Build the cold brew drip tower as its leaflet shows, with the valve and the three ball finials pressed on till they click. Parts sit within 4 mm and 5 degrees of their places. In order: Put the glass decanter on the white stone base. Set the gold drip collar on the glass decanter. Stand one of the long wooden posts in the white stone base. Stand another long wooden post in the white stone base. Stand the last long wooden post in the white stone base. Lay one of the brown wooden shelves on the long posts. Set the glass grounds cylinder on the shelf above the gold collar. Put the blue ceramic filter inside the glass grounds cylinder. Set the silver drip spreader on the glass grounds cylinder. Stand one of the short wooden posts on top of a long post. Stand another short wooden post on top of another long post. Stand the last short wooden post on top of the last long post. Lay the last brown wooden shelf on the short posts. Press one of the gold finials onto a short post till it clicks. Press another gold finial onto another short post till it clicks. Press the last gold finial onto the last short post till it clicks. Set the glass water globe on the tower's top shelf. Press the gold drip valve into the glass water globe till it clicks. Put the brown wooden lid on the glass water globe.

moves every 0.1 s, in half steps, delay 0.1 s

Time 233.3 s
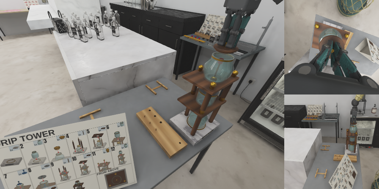C540 R572537363500600499417500445007e607380305

hold
hold
hold
R500502500
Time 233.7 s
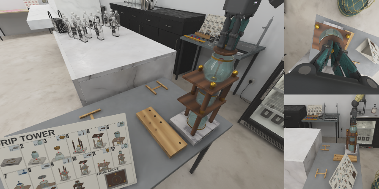C540 R572538363500600500417500445007e606380305

R500506502
R500508502
R502508501
R502508500
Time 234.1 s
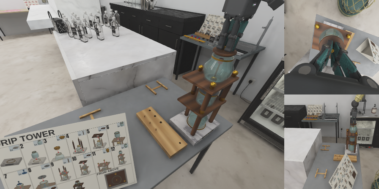C540 R572539363500600500417500445007e606380306

R502508500
R500508498
R500508498
R500508500
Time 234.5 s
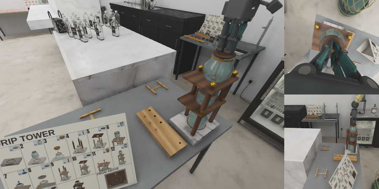C540 R572541363500600500417500445007e605381308

R500508500
R500508500
R500506498
R500498498
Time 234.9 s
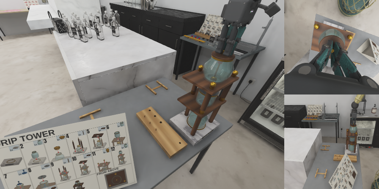C540 R572543363500600500417500445007e604382310

hold
hold
hold
hold
hold
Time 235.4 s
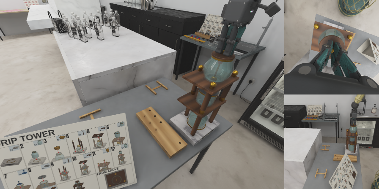C540 R572543363500600500417500445007e604382309

R500500500500500500518
hold
R500500498
hold
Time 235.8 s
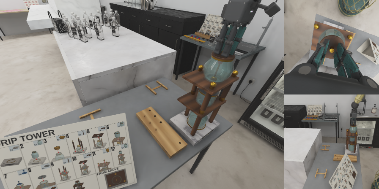C540 R572543363500600500417500445026e604382310

hold
hold
R500490500
R500478500
R500462498
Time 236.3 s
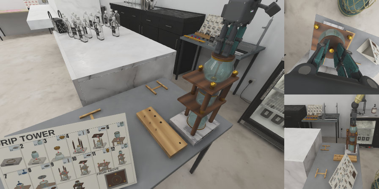C540 R572542363500600500417500445026e604382309

R499448496502500500535
R500440498
R500442498e498484441
R500458500e477488446
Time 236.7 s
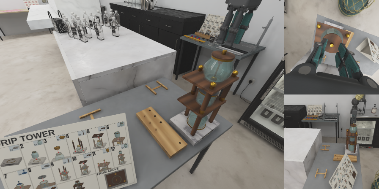C540 R572532363500600501417501445047e609378300

R498474499e477494464
Re488498484
hold
R502500500
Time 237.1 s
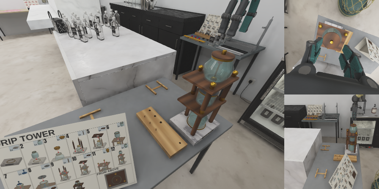C540 R572525363500600501417501445061e605376291

hold
hold
hold
R500500500
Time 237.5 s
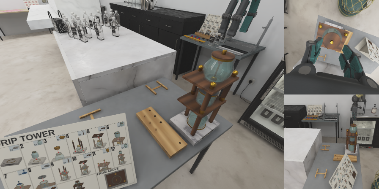C540 R572525363500600500417501445061e605376291

hold
hold
hold
hold
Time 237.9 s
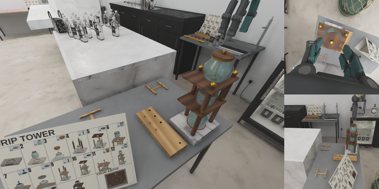C540 R572525363500600500417501445061e605376291

hold
hold
hold
hold
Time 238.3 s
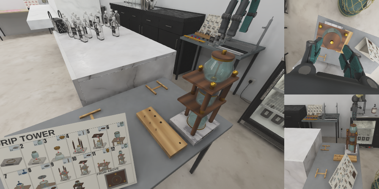C540 R572525363500600500417501445061e605376291

hold
hold
hold
hold
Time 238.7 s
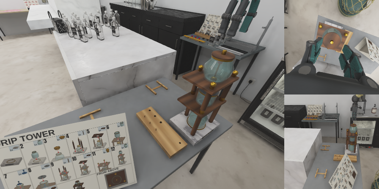C540 R572525363500600500417501445061e605376291

done
